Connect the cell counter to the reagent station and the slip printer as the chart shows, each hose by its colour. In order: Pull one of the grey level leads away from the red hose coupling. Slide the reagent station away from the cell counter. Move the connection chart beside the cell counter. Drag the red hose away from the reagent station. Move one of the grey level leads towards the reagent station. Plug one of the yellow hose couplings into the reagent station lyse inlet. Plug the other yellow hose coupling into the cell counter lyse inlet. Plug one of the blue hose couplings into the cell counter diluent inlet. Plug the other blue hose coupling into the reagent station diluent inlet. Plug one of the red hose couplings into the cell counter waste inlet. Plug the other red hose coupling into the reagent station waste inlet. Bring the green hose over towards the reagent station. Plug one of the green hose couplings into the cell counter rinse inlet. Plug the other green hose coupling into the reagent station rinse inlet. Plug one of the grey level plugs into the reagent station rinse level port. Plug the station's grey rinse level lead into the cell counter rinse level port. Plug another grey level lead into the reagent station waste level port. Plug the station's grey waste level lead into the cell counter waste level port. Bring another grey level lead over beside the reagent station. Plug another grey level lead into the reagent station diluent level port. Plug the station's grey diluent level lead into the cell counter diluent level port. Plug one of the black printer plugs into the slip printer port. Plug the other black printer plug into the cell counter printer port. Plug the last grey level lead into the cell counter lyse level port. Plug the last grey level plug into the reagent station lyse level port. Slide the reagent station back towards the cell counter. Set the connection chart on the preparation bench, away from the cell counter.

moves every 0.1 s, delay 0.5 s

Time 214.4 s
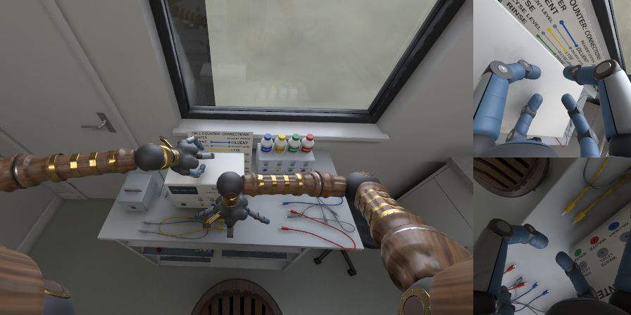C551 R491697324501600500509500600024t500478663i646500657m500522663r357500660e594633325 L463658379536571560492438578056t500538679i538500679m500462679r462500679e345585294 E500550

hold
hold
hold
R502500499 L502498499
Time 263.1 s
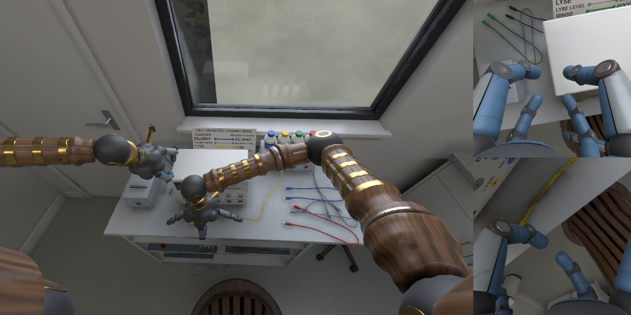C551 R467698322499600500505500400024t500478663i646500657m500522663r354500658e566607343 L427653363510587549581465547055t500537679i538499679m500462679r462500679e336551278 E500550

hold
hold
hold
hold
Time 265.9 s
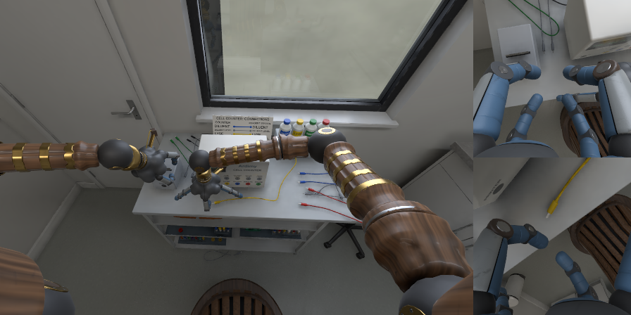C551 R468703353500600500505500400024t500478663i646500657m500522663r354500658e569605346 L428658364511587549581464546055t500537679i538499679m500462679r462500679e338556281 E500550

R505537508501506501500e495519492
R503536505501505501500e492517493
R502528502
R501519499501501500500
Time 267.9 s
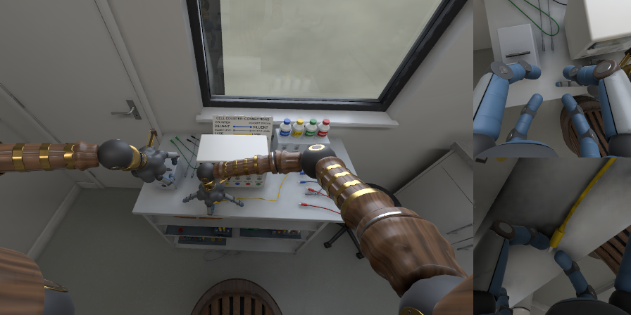C551 R470728359500600500493500400016t500482663i646500657m500518663r354500658e566617341 L428658364511587549581464546055t500537679i538499679m500462679r462500679e338556281 E500550

Rt500506494i494500505m500489490r505500504
Rt500509493i493500506m500486489r507500506
Rt500506497i492500506m500491495r508500506
Rt500506497i492500506m500491495r508500506
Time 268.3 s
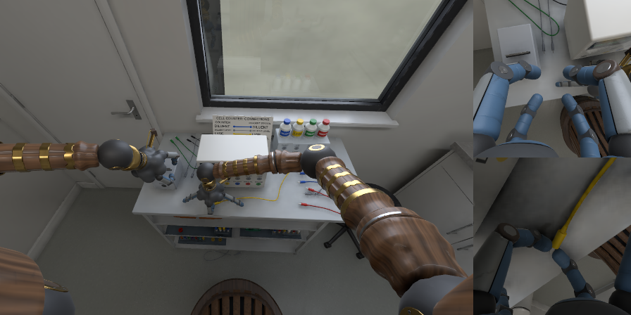C551 R470728359500600500493500400007t500487663i646500657m500513663r354500658e566617341 L428658364511587549581464546055t500537679i538499679m500462679r462500679e338556281 E500550

Rt500506496i492500506m500490493r508500506
R500499499t500507495i492500506m500489492r508500505
R500498499i492500505r508500505
R501497499t500508494i492500505m500487490r508500505
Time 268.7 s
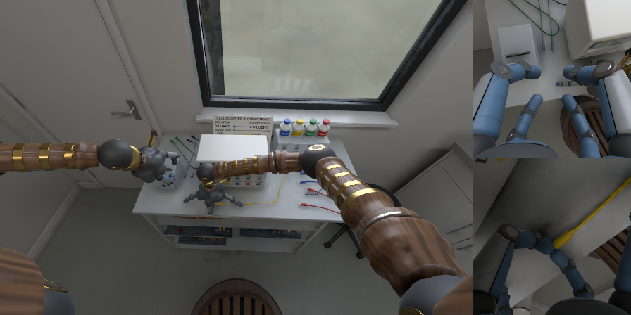C551 R470728359500600500493500400000t500490661i640500662m500509661r360500662e566617341 L428658364511587549581464546055t500537679i538499679m500462679r462500679e338556281 E500550

R501494499t500509493i492500505m500486489r508500505
R501489499i492500505r508500505
R501484499t500510493i492500505m500485488r508500504
R501479499t500510492i492500505m500484487
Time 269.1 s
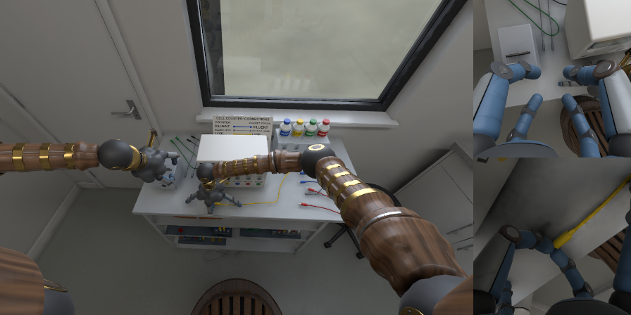C551 R470727359500600500493500400000t500490662i635500666m500509662r369500668e565617341 L428658364511587549581464546055t500537679i538499679m500462679r462500679e338556281 E500550

R501482499t500511491i493500504m500483486
R501491499m500482485
Rt500512490i498500501m500481484
Ri499500500
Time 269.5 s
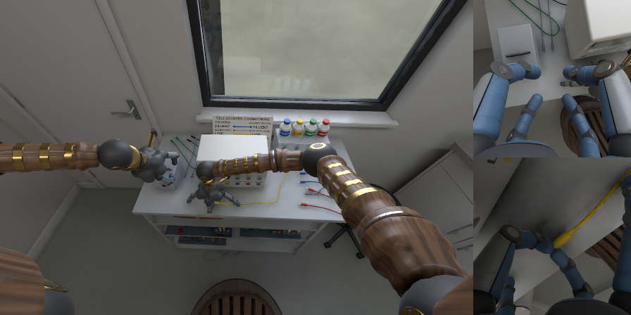C551 R470723358500600500493500400000t500491662i626500672m500509662r377500674e567615341 L428658364511587549581464546055t500537679i538499679m500462679r462500679e338556281 E500550

Rt500513489m500480483
R501493499m500479482 L505500498501500499500
R501481499t500514488i501500500m500479481r499500500e501489505 L511501497501499497500
R504472494500504502500m500478480e511488504 L518503496500497495500
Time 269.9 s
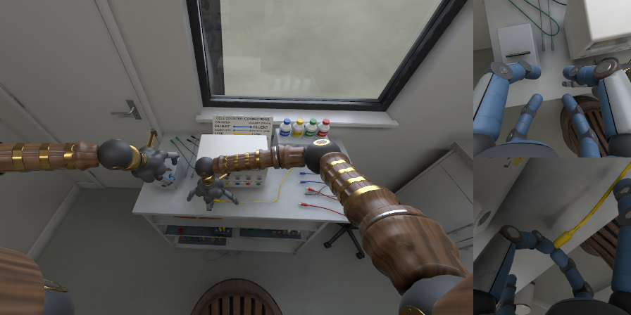C551 R470718358500600500493500400000t500491662i620500675m500509662r381500675e568614342 L428658364511587549581464546055t500537679i538499679m500462679r462500679e338556281 E500550

R509471485501510505500t500515487m500477479e526494500 L526505495500496493500
R514477477501514507500 L531506494500496490500
R518486472501516508500t500516486i499500500m500476478r501500500 L531506493500495489500
R519493472501516508500 L529506494501495489500
R519496474501516508500t500517485i498500501m500475476r502500501 L527506494500495489500e502542495
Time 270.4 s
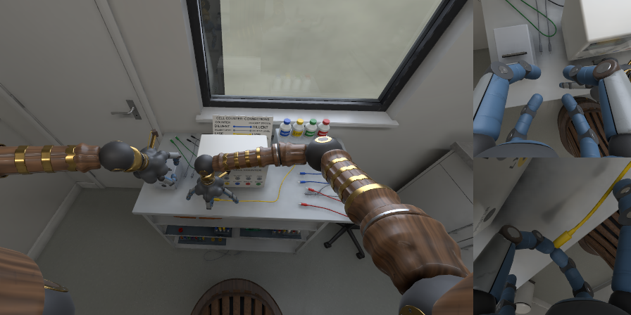C551 R471712358499600501491500400000t500491662i621500675m500509662r380500675e571610344 L432659364513586549579460548055t500537679i538499679m500462679r462500679e338560282 E500550

R520496478500516509500 L525506494500495488500e504540493
R522497482499516509500t500517484i497500501m500474475r502500501 L525506495500495488500e504535494
R524496487499516509500 L525505495499495488500e506535494
R526496489499515509500i497500501r503500501 L524505495499495489500e506536492
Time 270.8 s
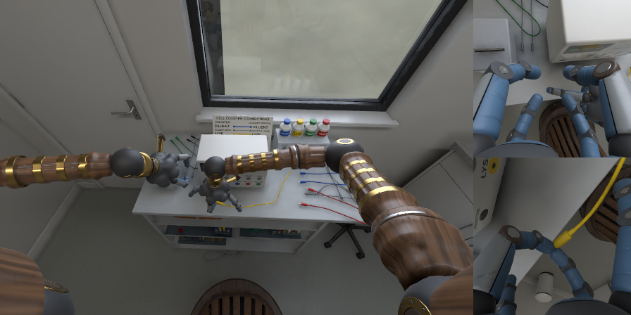C551 R477704347488599504468500405000t500491663i620500675m500509663r381500675e587613339 L445662362523583551568449553055t500537679i538499679m500462679r462500679e338575282 E500550

R525496491498515509500 L523505495499496489500e507536490
R525496493497515509500 L523505494499496488500e508535489
R524495494497515510500 L523505495499496488500e509533489
R524495495497515510500 L522505495499496489500
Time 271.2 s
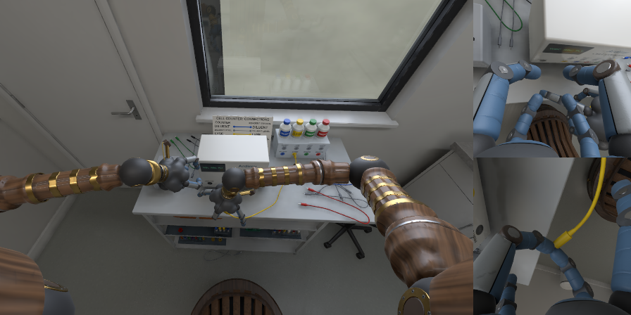C551 R486703340476597509446494416000t500491662i617500676m500509663r382500676e606621328 L456665360534578552553438558055t500537679i538499679m500462679r462500679e340592279 E500550

R524496496497514510500 L522505495498496488500
R524496497496514510500 L522506495498496488500
R524496497496514510500 L521505496498496488500
R523496498495514510500 L521505496498496489500e513531487
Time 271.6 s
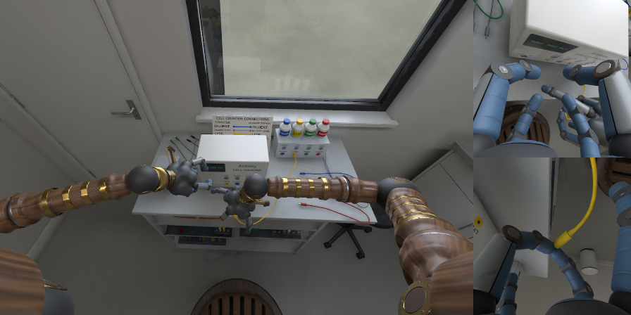C551 R496701338464593513430483431000t500491662i616500677m500509663r384500677e623628312 L466667359543572554538431562055t500537679i538499679m500462679r462500679e343608274 E500550

R523496499495514511500 L521505495498497489500e515530486
R524496499495514511500 L521505495498497488500
R524495499494513511500 L521505495497497488500
R523496499493512511500 L521505495497497488500
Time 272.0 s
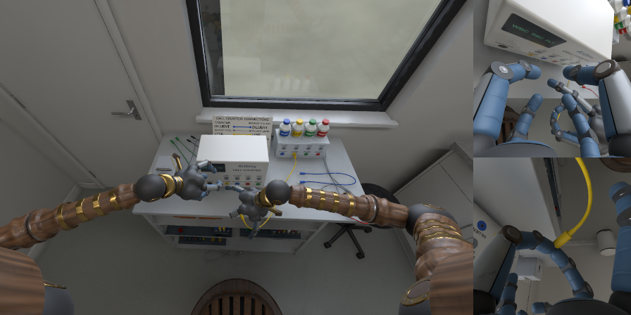C551 R506699337454587517421468449000t500491662i616500677m500509663r384500677e637632292 L475669358552565555521428566055t500537679i538499679m500462679r462500679e347621269 E500550

R523497501493512511500 L521505496497497488500
R523496502493512511500 L522505495497497488500e518525487
R523495502493512512500 L521506495497497489500e518524487
R524496502492512512500 L521506495496498489500e518521489
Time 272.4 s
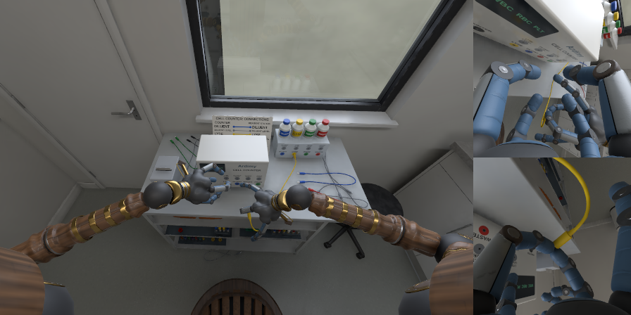C551 R515697337444580521419451469000t500491662i616500677m500509663r384500677e646632273 L485672356561558555505429570055t500537679i538499679m500462679r462500679e354633263 E500550

R524497503492511512500 L523505495496498488500
R523496505492510512500 L523506496496498488500
R524496507491510512500 L523507495496499488500
R524496509491510512500 L523508495496499488500
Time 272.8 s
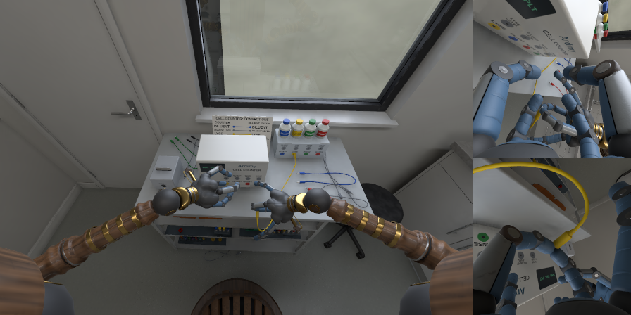C551 R525695338435572524425435491000t500491662i616500677m500509663r384500677e652630258 L494674355567549555489432573055t500537679i538499679m500462679r462500679e361644257 E500550

R523496512491510512500 L525508495496498488500
R521496515491509512500 L526507494496498488500e524519491
R519496519491509513500 L527509493496499489500e523518494
R516497524490509513500 L529510494496500489500e523516497
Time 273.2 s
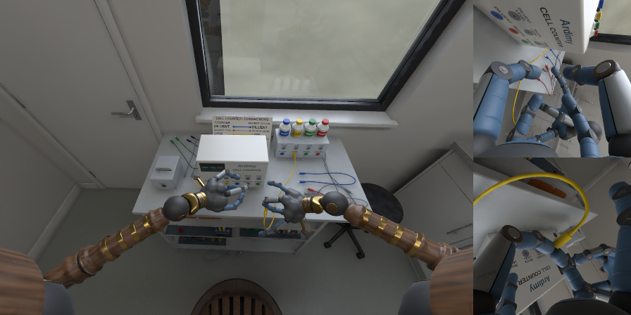C551 R535694341427563526438422512000t500491662i616500677m500509663r384500677e657625249 L505676353574539554476440577055t500537679i538499679m500462679r462500679e369652253 E500550

R510500528490508512500 L528512495496500489500e522514499
R503503532490507512500 L523515495497499491500e518510501
R495506528492506510500 L515516496498500494500e511507502
R485507517496503505500 L506514497499500497500e505503503
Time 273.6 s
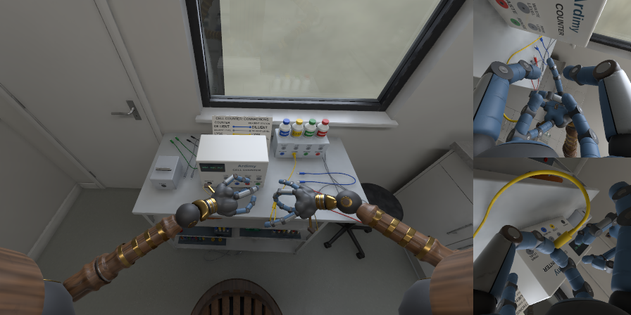C551 R545692348420552529456416531000t500491662i616500677m500509663r384500677e655627243 L517680352579529554464451579055t500537679i538499679m500462679r462500679e378659250 E500550

R484506506 L500510498e500500503
R490503500 L498504498e500499502
Le500499502
hold
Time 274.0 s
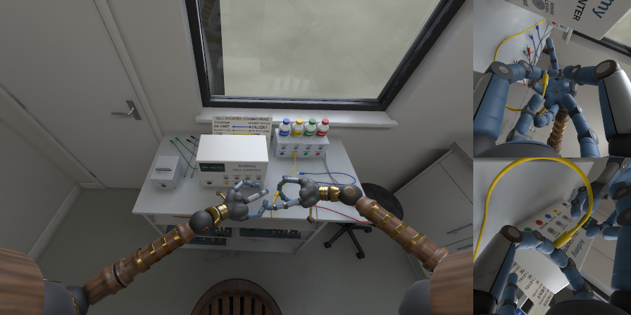C551 R547693361415542531475416548000t500491662i616500677m500509663r384500677e648636248 L527686350582521553458460581055t500537679i538499679m500462679r462500679e386664250 E500550

hold
hold
hold
R498499500 L497499499
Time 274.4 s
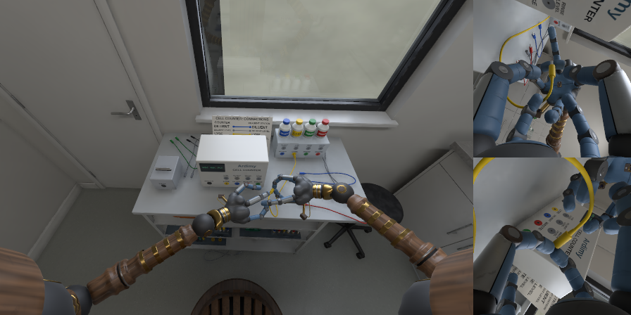C551 R543695363414542531477416549000t500491662i616500677m500509663r384500677e647638250 L528689350582520553457460581055t500537679i538499679m500462679r462500679e387664250 E500550

hold
R498499499
hold
hold
L509502506500502499500t500498500i497501500m500502500r501500500
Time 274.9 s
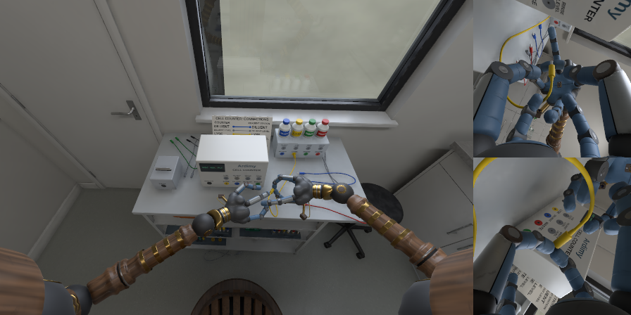C551 R543695363415542531476416548000t500491662i616500677m500509663r384500677e647638251 L528689350582520553457460581055t500537679i538499679m500462679r462500679e386664250 E500550

L519505512499504499500t500493500i494501500m500507500r507500500
L524506514499504499500t500490500m500511500r511500500
L522506513500502499500t500495500i494500500m500505500r507500500
L514503507500501499500t500495500i494500500m500506500r505500500
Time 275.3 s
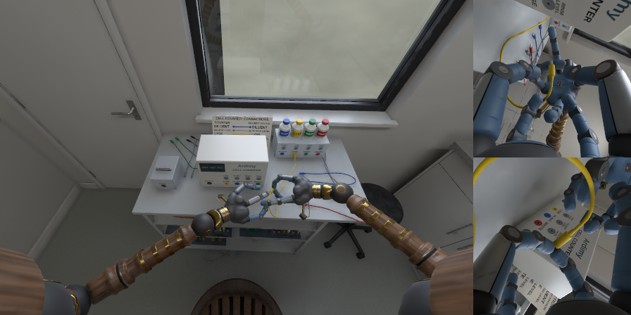C551 R542695363415542531476416548000t500491662i616500677m500509663r384500677e647638251 L527689350582520553457460581055t500537679i538499679m500462679r462500679e386664250 E500550

R499498498 Lt500496499i493500498m500506498r505500498
Lt500487494i481500491m500519491r518500491
Lt500496498i493500497m500506497r506500497
Lt500503502i503500502m500496502r497500502
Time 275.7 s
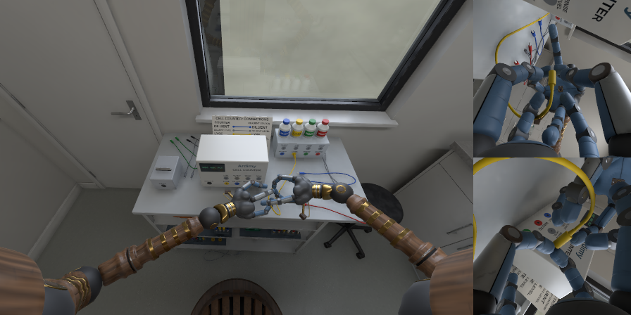C551 R542695363415542531476416549000t500491662i616500677m500509663r384500677e647638250 L537691355585520549461462584039t500529679i532500679m500471679r470500679e390664264 E500550

Lt500505504i507500505m500493505r492500505
L500499498t500500502i501500503m500498503r498500503
L500499497t500496500m500502501r502500501
L499499497501500500500t500495500i495500500m500504500r504500500
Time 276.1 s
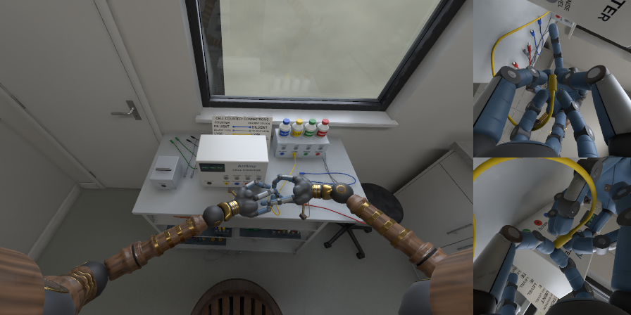C551 R542695363415542531476416548000t500491662i616500677m500509663r384500677e647638251 L538691356585519548461462584017t500520675i518500674m500483674r482500674e391664265 E500550

Lt500495500i495500500m500504500r504500500
Lt500495500i495500500m500504500r504500500
Lt500495500i495500500m500505500r504500500
Lt500501500i495500500m500505500r504500500
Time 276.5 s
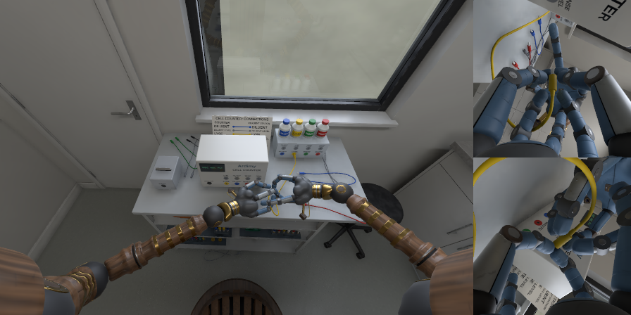C551 R542695363415542531476416548000t500491662i616500677m500509663r384500677e646638251 L538692356585519548461462584026t500523679i523500679m500477679r476500678e391664265 E500550

Lt500501500i494500500m500505500r505500500
Li500500499m500505500r505500500
Lm500505500r505500500
Lm500506500r500500499
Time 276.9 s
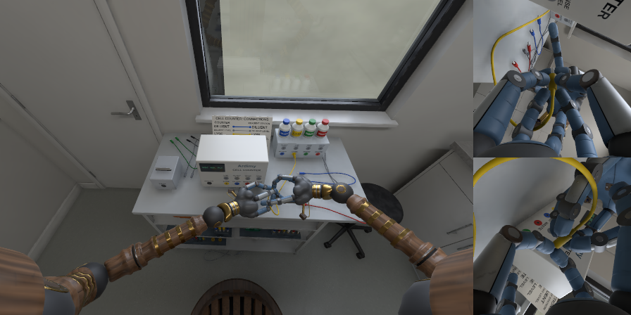C551 R542695363415542531476416548000t500491662i616500677m500509663r384500677e647638251 L538691356585519549461461584017t500518679i518500679m500481679r480500679e391664264 E500550

Lt500496498i493500497m500504497r505500497
L499499499t500492496i487500495m500509494r510500494
Lt500491495i486500494m500510492r511500494
Lt500492496
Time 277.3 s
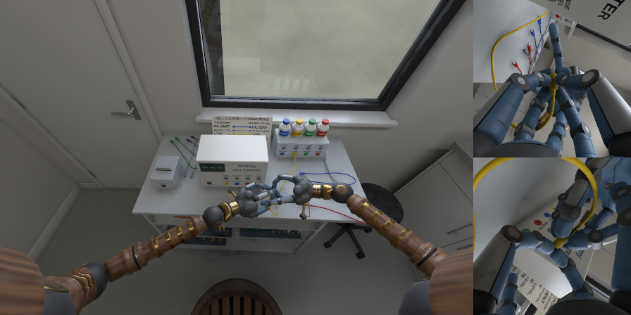C551 R542695363415542531477416548000t500491662i616500677m500509663r384500677e647638251 L538692356585519549461461584014t500520680i517500679m500486680r484500680e391664264 E500550

Lm500510494
Rt500514488m500478480
Rt500506495m500491493
Rt500499500m500501500
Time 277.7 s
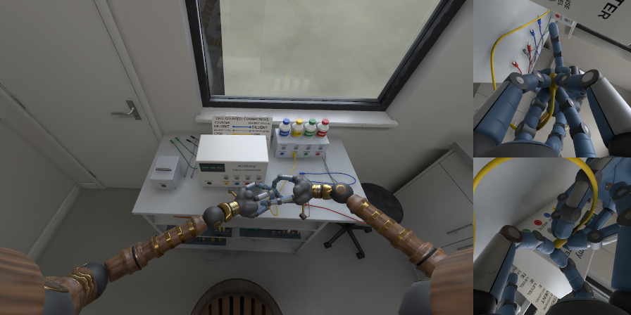C551 R542695363415542531477416548000t500491662i616500677m500509663r384500677e647638251 L538692356585519549461461584011t500518679i515500679m500487679r485500678e391664264 E500550

hold
Rt500498500m500502500
Rt500497500m500503500
Rt500494500i504500498m500506500r496500498
Rt500494500i516500492m500506500r485500492
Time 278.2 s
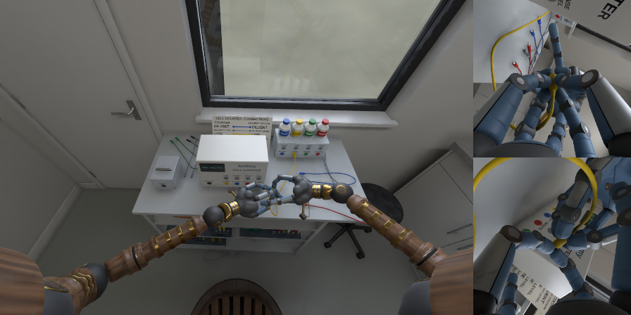C551 R542695363415542531476416549000t500491662i616500677m500510663r384500677e647638251 L538692356585519549461461583011t500518679i515499679m500487679r485500678e392665264 E500550

Rt500496500i520500488r483500491
Ri520500488m500502501r479500487
Ri515500489r483500488
R500500500i511500492r488500491
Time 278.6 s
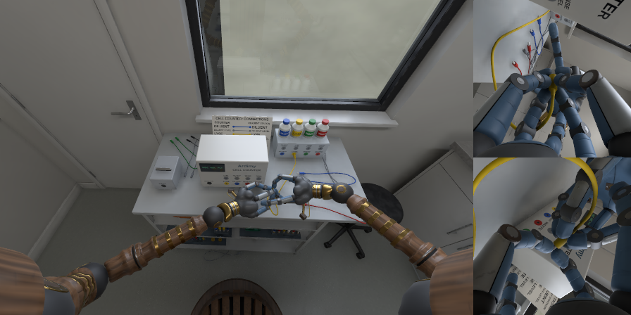C551 R542695363415542531477416548005t500487662i616500677m500513662r384500677e647638251 L538691355585519549461461584011t500518679i514499679m500487678r485500678e391665264 E500550

R501500501i505500495m500499500r493500494 Lt500492496i487501493m500511494r511500494
R503500503i505500496
R506501504i505500496r498500498
R505501503 Li486501493m500512493r512500494
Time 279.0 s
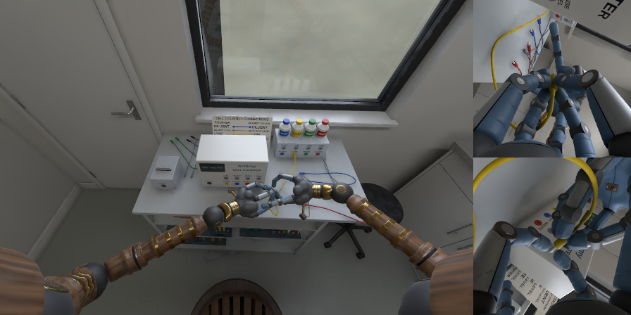C551 R542695363415542531477416548014t500484662i640500663m500517663r362500664e647638251 L538691356585519549461461584011t500518679i514499679m500487678r485500678e391664264 E500550

L499498499500500501500
L497489498503499505500t500491496e506506487
L494479498506498509500i486501492r513500493e511511476
L493474499509497513500t500490495i484501491m500514492r514500492e514511475
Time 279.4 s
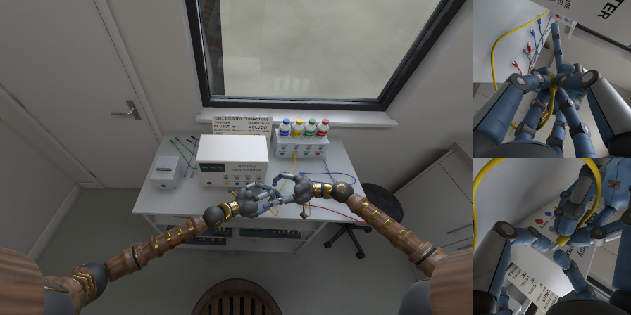C551 R544695365415542531477416548013t500484662i643500661m500516663r355500658e646639251 L538691356585519549461461584011t500518679i514499679m500487678r485500678e391664264 E500550

R500498498 L493473500510496515500m500515492r515500492e515510481
R509494495 L493475500510496515500e515508488
R520489492 L493477500510497515500e514507493
R534484494500499495500 L492478500509497516500e513505497
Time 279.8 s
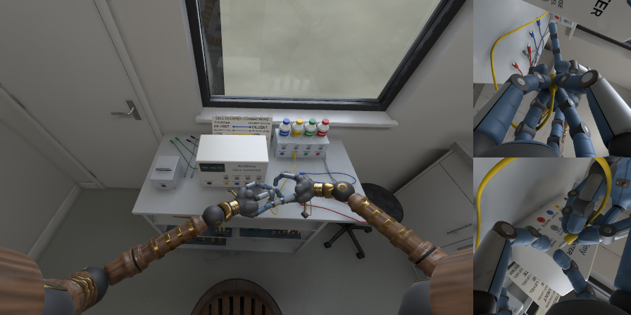C551 R545695365415542531477416548013t500484662i646500657m500516663r355500658e646639251 L537687355583523551463455581010t500517679i514499679m500487678r485500678e394667258 E500550

R544481498499497490500 L491479500509497516500e512504500
R538477509499496487500 L489481500509497516500e510503502
R522474519499495485500 L487484500509497516500e509503503
R495473525498494483500 L485486501509498516500e508503504
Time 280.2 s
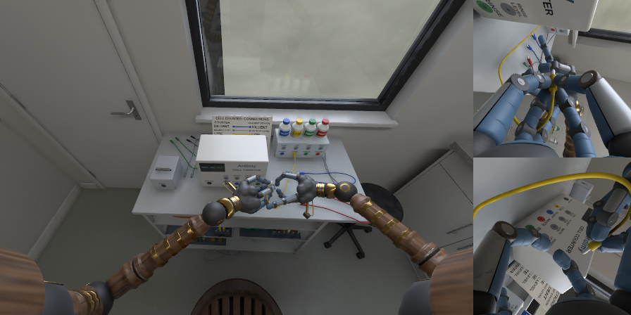C551 R549693364415542531477416548013t500484662i646500657m500516663r355500658e648637248 L534677356574533559472436571010t500517679i514499679m500488679r486500678e399670252 E500550

R470473526498493482500 L484489501508498516500
R456474524498493482500 L483491501508498516500
R455476521498493482500 L483492500508498517500e501498511
R456477518497492483500 L483493500508498517500e497496517
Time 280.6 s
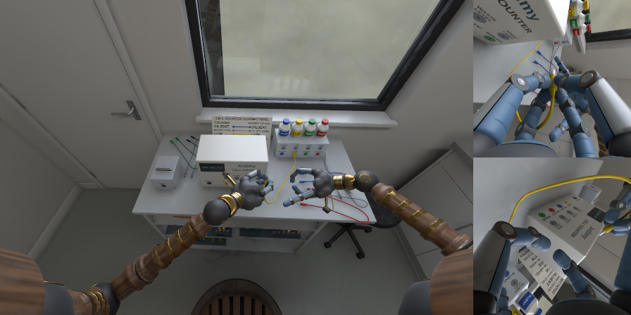C551 R565684368422557526459422548013t500483662i646500657m500516663r355500658e659619256 L528669357562541567487421560010t500517679i514499679m500488679r486500678e403672253 E500550

R457479517497492483500 L483494500508498517500
R457482516497492483500e457459571 L482496501508498517500
R456482516496492484500i500501500e449461567 L482498500507498517500e496495515
R452481515495493484500i500504500e440466564 L484501499507498517500e492491523
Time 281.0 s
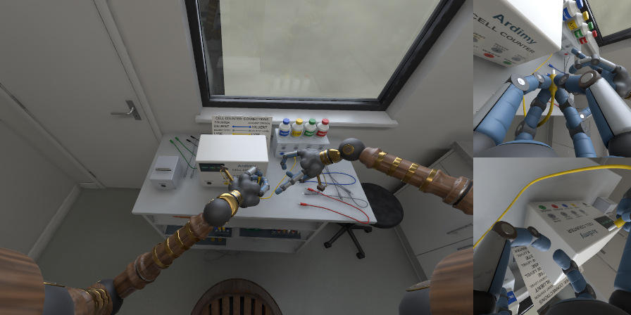C551 R550674378438577516435438544013t500484662i646500657m500516663r355500658e659594289 L521666358549547574506414550010t500517679i514499679m499488679r486500678e403671256 E500550

R449482515493494485500i503508498e432474560 L485503499507499518500
R445484513492496485500i506513496e428494553 L485506499507499518500t500489494i480502489e497494518
R444487510492497484500i506512495e425516545 L483506501507497518500e494489526
R443489508492496486500i503511498e423528537 L485509499506498518500e493487526
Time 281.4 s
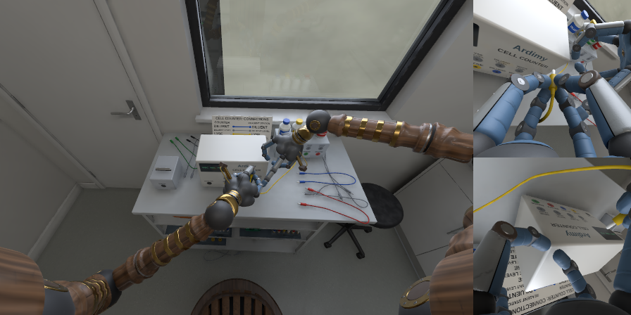C551 R533667384458591505416459535013t500484662i644490659m500516663r355500658e641575319 L512663359534548581527413541009t500518679i515499680m500488678r488502678e400669262 E500550

R439491507492498487500i508519493e416529532 L489514498505499519500e500493518
R438495506491502488500i507527496e410519527 L493520495504500521500e505497513
R437503503490506489500i521533487e407509521 L495524496505500522500e508499513
R457515499493509491500 L490529502505498520500e507499511
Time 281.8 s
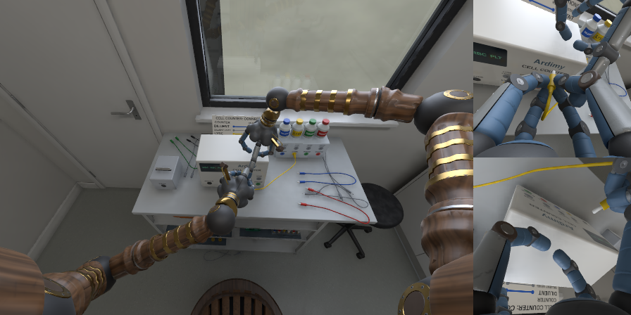C551 R513661390482598494404483522013t500483662i640485662m500516663r355500658e613571340 L503664360520547586548419533008t500516678i516497680m500488679r489501677e395664272 E500550

R486524500497507495500i507500494 L485537502503498514500e496496505
R502518499i501495499 L486544501501499508500e491494500
Ri499495501r501500501 L490550500i482504490m501514492r512498493e491496497
Ri499497501r502499502 L491553500e494499496
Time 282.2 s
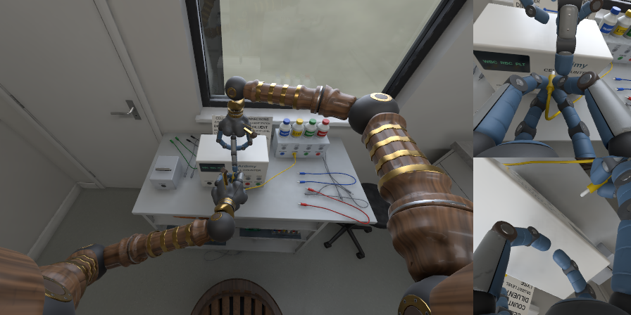C551 R489661393500599484400502510013t500483662i640502662m500516663r355500658e578578351 L497671360506543590566431529008t500515678i516496680m499487679r489501677e392660277 E500550

L491554501e498501496
Rr503499503 L491553504e502502497
Rr504499504 L492550507e505503498
R501500499r505499505 L495534513
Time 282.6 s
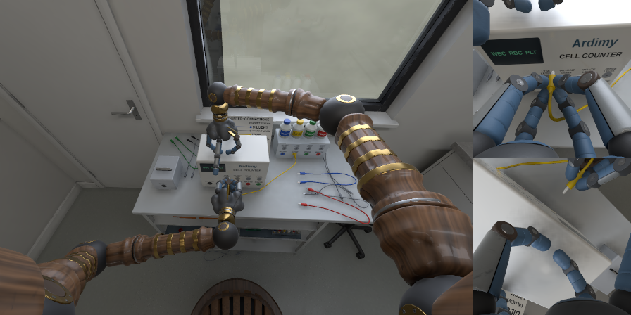C551 R486667393504598482401507515013t500483662i647501657m500516663r351501654e571581351 L491690361499541591574439528008t500516678i516496680m499488679r489501677e389658278 E500550

Rr506499506 L499515518
Rr507499507 L501504513
hold
Rr508499507 L501498499500500500500
